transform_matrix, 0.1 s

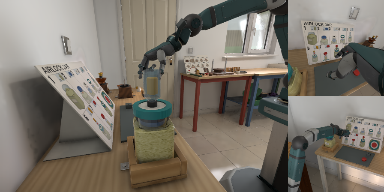R 727 -29 200, 33 39 -86, 77 -64 1, 38, tips 15 10 125, 15 84 125, 7 43 74. Camera 827 453 267, -15 -95 -28, -99 17 -4
matrix: 0.544 0.772 0.330 0.727 0.664 -0.636 0.393 -0.029 0.513 0.005 -0.858 0.200; gripper: 0.038; thumb: 0.015 0.010 0.125; index: 0.015 0.084 0.125; middle: 0.007 0.043 0.074

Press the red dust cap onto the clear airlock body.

matrix: 0.592 0.725 0.353 0.720 0.628 -0.689 0.362 -0.077 0.506 0.008 -0.863 0.177
